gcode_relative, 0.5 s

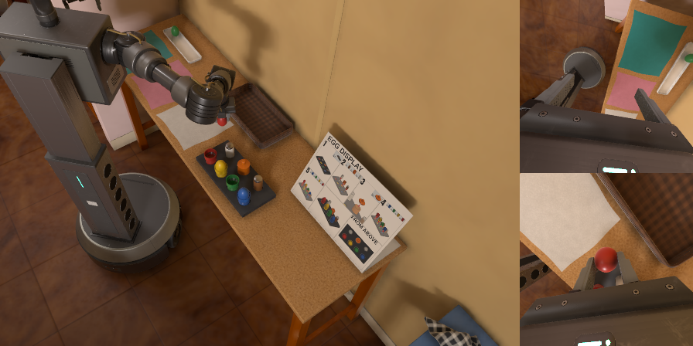R 133 -539 129, 20 7 -98, 33 -94 0, 38. L 400 105 350, 0 0 -100, 72 -70 0, 110. Camera -1042 -934 1486, 57 11 -82, 21 -98 1

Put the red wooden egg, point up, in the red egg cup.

T1 G91 G1 X-101.1 Y12.3 Z-2.4 A0.0 B0.0 C0.0 S36.2
T2 G91 G1 X0.0 Y-0.1 Z0.0
